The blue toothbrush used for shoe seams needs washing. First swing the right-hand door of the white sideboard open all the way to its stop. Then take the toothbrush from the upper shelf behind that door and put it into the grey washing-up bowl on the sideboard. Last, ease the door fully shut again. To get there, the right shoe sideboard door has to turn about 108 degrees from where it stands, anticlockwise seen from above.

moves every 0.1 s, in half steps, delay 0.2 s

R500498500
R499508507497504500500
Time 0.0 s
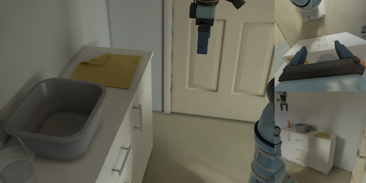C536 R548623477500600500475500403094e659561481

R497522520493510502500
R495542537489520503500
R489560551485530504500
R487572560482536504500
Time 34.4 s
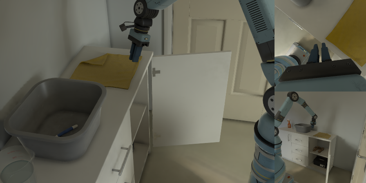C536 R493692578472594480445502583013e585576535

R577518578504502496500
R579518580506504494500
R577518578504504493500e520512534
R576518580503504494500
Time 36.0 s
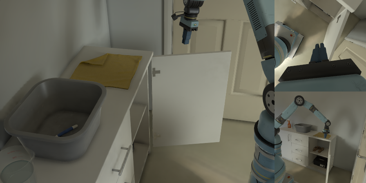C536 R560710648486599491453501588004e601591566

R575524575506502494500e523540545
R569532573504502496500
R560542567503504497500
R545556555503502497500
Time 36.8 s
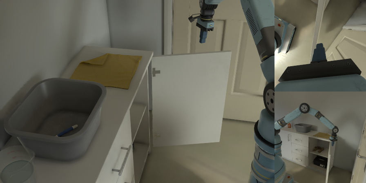C536 R587727677492600496457500590000e608611586

R500574511
R500560508
R500540506e503530517
R501520504e504516510
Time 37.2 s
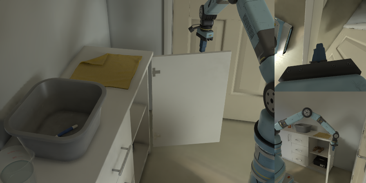C536 R588744681492600496457500590000e607622593

Re503506503
hold
hold
R501498484
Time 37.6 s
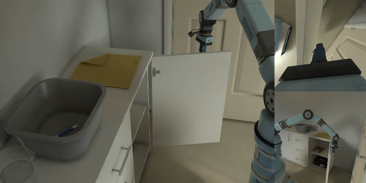C536 R588750682492600496457500590000e607626595

R502498469
R504496459
R504496453
R502496441
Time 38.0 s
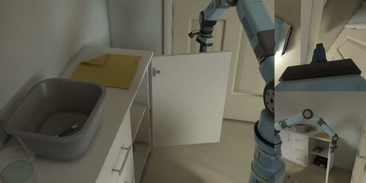C536 R588750679492600496457500590000e607623594

R502496429499500501500
R497498419496502504500
R493500412496504507500e519458474
R486502408496504510500
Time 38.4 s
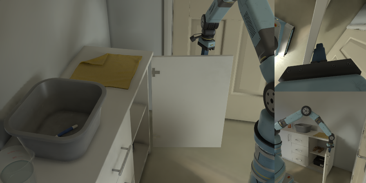C536 R588750666492600496457500590000e608615589

R482502410493504513500
R472504411492506514500
R469506414492508517500
R462506416492508520500
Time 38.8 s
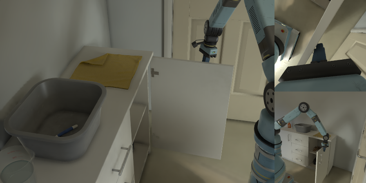C536 R585751647484599493460500592000e612606583

R459506419492508523500
R451508421492508523500e558502506
R447508426492508523500
R442508430490510524500
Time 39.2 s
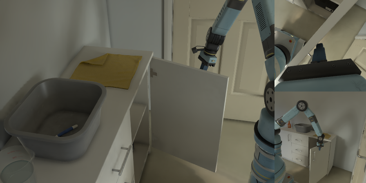C536 R577753629470595489466500594000e620602581

R438508434492510526500
R434508439492510526500
R430508443492510526500
R427508449495508526500
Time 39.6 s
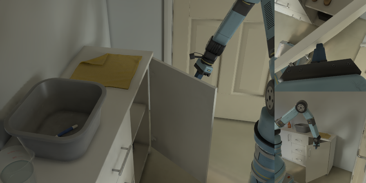C536 R565755613454588487472500596000e632606585

R424508454496508524500
R422508460495508523500
R417506464496508521500
R416504471497508520500
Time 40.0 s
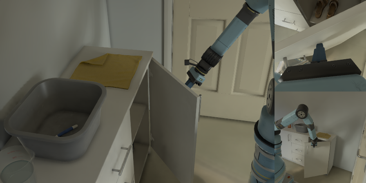C536 R549757602438578487479500598000e646620593

R415504476497508517500
R418504481497506514500
R419504486499504513500
R426504493499504510500
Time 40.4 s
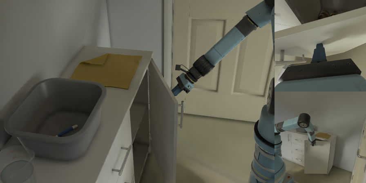C536 R531758595428568488484500599000e654642601

R436502497499502507500
R448500499
R453498499500500503500
R459496502
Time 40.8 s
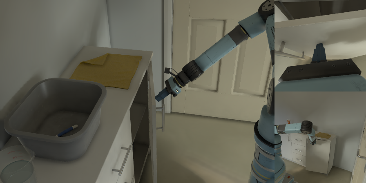C536 R515760593423563489487500599000e650657606

R466498503
R472498503
R475498503
R477498503
